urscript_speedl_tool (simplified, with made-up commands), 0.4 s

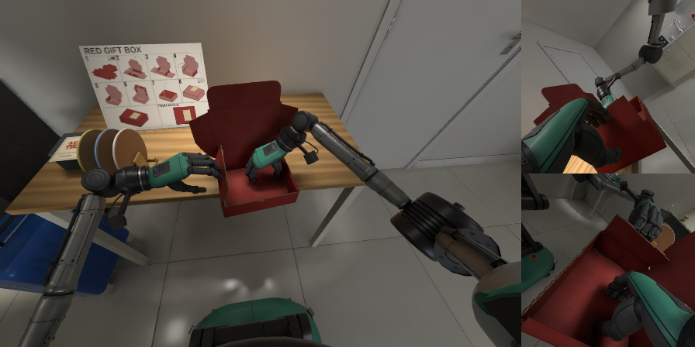R 23 469 361, 0 100 0, -98 0 -21, 46, tips 15 16 125, 21 78 125, 4 78 125, -12 78 121, -27 80 109. L -130 394 291, 62 74 26, -70 68 -24, 51, tips 15 -13 125, 21 -80 125, 4 -79 125, -12 -81 122, -27 -83 109. Base. Camera 1246, 2 77 63, 100 -2 0

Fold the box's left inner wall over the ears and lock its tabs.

right: speedl(in_tool([0.000, 0.000, 0.000, 0.00, 0.00, 0.00]), a=5)
right: rq_move(112)
right: set_thumb([-0.003, -0.003, -0.001])
right: set_index([0.003, 0.001, 0.002])
right: set_middle([0.000, 0.000, 0.000])
right: set_ring([0.000, 0.000, 0.000])
right: set_little([0.000, 0.000, 0.000])
left: speedl(in_tool([0.004, 0.004, 0.053, -0.54, -0.03, 0.04]), a=5)
left: rq_move(156)
left: set_thumb([-0.001, -0.025, 0.000])
left: set_index([-0.002, 0.022, 0.000])
left: set_middle([0.000, 0.023, 0.001])
left: set_ring([0.000, 0.024, 0.000])
left: set_little([0.001, 0.025, 0.000])
set_base([0.000, 0.000, 0.000])
